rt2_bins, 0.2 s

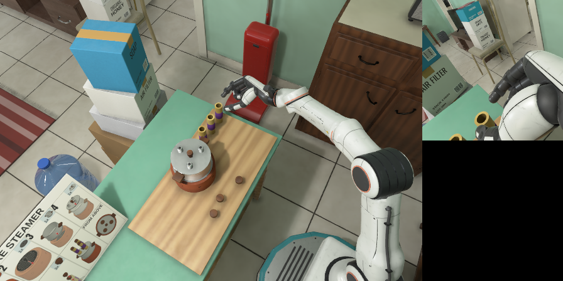R 761 -310 148, 62 57 -55, 67 -74 -1, 28, tips 22 33 176, 22 101 178, 9 62 105, -14 57 93, -30 55 85. Camera 356 289 1090, 32 -38 -87, -82 -57 -5

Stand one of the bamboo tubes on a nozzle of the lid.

0 134 132 117 127 127 128 204 128 128 128 128 128 128 128 128 128 128 128 128 128 128 128
